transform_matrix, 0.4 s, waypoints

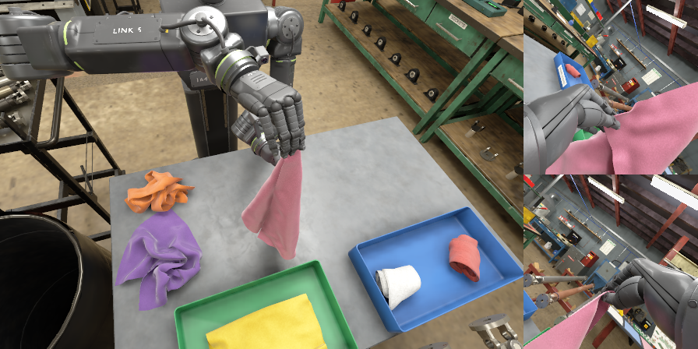R 599 -3 1282, 62 25 -74, 69 27 67, 0, tips 13 35 104, 18 43 106, 2 38 105, -11 39 102, -24 40 91. L 549 40 1076, 93 -36 3, -36 -93 7, 0, tips 12 -32 106, 17 -44 106, 1 -42 107, -11 -38 102, -23 -40 92. Base. Camera 802 -150 1563, -50 24 -83, 33 94 8
right matrix: -0.371 0.691 0.620 0.599 0.928 0.272 0.252 -0.003 0.006 0.669 -0.743 1.282; gripper: 0.000; thumb: 0.013 0.035 0.104; index: 0.018 0.043 0.106; middle: 0.002 0.038 0.105; ring: -0.011 0.039 0.102; little: -0.024 0.040 0.091
left matrix: -0.005 -0.358 0.934 0.549 0.081 -0.931 -0.357 0.040 0.997 0.074 0.034 1.076; gripper: 0.000; thumb: 0.012 -0.032 0.106; index: 0.017 -0.044 0.106; middle: 0.001 -0.042 0.107; ring: -0.011 -0.038 0.102; little: -0.023 -0.040 0.092
base: 0.000 0.000 0.000

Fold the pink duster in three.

right matrix: -0.371 0.691 0.620 0.603 0.928 0.273 0.252 -0.009 0.005 0.669 -0.743 1.277; thumb: 0.015 0.051 0.097; index: 0.017 0.032 0.102; middle: 0.003 0.034 0.103
left matrix: -0.013 -0.409 0.912 0.555 -0.075 -0.909 -0.409 0.059 0.997 -0.073 -0.019 1.081; thumb: 0.015 -0.058 0.097; index: 0.017 -0.032 0.101; middle: 0.004 -0.034 0.102
